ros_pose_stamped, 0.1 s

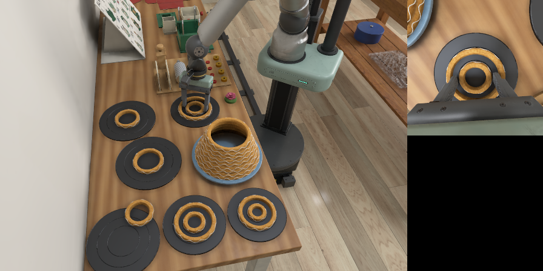R 515 -183 843, 17 4 -99, 19 -98 0, 73. Camera 1236 255 1621, -58 -33 -75, -49 87 0
pose: {position: {x: 0.5151, y: -0.1835, z: 0.8431}, orientation: {x: -0.992, y: -0.093, z: -0.085, w: 0.010}}
gripper: {position: 0.0728}

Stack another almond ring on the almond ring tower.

pose: {position: {x: 0.5155, y: -0.1843, z: 0.8391}, orientation: {x: -0.992, y: -0.094, z: -0.087, w: 0.006}}
gripper: {position: 0.0798}
